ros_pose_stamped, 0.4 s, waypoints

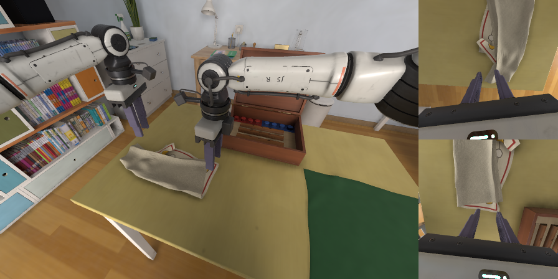R 472 -14 63, 0 0 -100, 92 -39 0, 44. L 579 230 99, 0 0 -100, -99 12 0, 35. Base. Head 0 42. Camera 154 0 432, 74 0 -67, 0 -100 0
right_pose: {position: {x: 0.4724, y: -0.0135, z: 0.0631}, orientation: {x: -0.834, y: -0.552, z: -0.001, w: 0.000}}
right_gripper: {position: 0.0445}
left_pose: {position: {x: 0.5786, y: 0.2299, z: 0.0993}, orientation: {x: -0.662, y: 0.749, z: 0.002, w: 0.001}}
left_gripper: {position: 0.0346}
base: {forward: 0.0000, left: 0.0000, turn_left: 0.000}
head: {pan: -0.001, tilt: 0.731}

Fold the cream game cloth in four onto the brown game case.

right_pose: {position: {x: 0.4684, y: -0.0203, z: 0.0621}, orientation: {x: -0.843, y: -0.538, z: 0.001, w: -0.003}}
left_pose: {position: {x: 0.5825, y: 0.2197, z: 0.1026}, orientation: {x: -0.675, y: 0.737, z: 0.003, w: 0.001}}
base: {forward: 0.0000, left: -0.0001, turn_left: 0.000}
